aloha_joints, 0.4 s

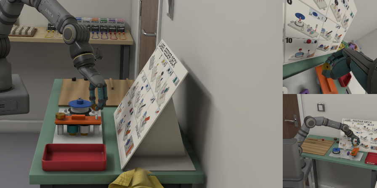R joints 53 30 -11 86 -6 29 18, 315 -495 101, 0 1 -100, 26 -96 -1, 20, tips 13 21 104, 20 53 105, 5 53 106. Torso joints 511. Base. Camera -42 -1750 541, 35 89 -29, 93 -35 5
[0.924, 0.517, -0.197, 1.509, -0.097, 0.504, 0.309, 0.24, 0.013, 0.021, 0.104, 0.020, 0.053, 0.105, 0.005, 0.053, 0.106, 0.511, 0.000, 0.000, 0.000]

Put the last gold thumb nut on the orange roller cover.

[0.948, 0.546, -0.187, 1.484, -0.085, 0.492, 0.289, 0.06, 0.013, 0.032, 0.101, 0.019, 0.047, 0.104, 0.005, 0.047, 0.104, 0.511, 0.000, 0.000, 0.000]
